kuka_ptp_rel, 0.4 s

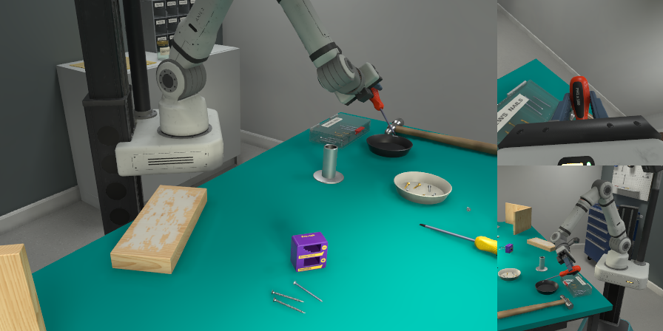R joints 38 27 117 82 67 -8, 573 -146 128, 67 63 -39, 67 -29 69, 35. Torso joints 458. Camera 100 -1284 457, 11 90 -42, 99 -12 0

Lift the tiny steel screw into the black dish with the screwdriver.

PTP_REL {A1 2.08, A2 3.18, A3 -2.88, A4 -1.47, A5 1.18, A6 -0.50}
GRIP(28.9)
